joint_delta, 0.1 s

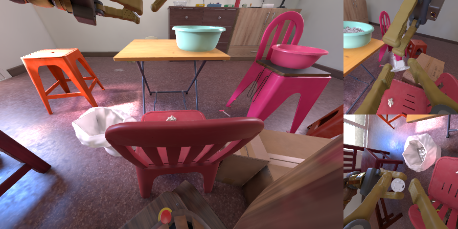R joints 158 13 -11 114 69 -36 147, 506 -241 705, 52 52 -68, -43 -53 -73, 36. L joints 106 -11 35 51 55 -64 87, 506 -199 673, -27 -94 -21, -91 18 38, 29. Torso joints 10. Camera 150 -50 663, 61 -46 -65, -59 -81 1

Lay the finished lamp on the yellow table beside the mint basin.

R498501506503507507495500 L500500500500500500501471
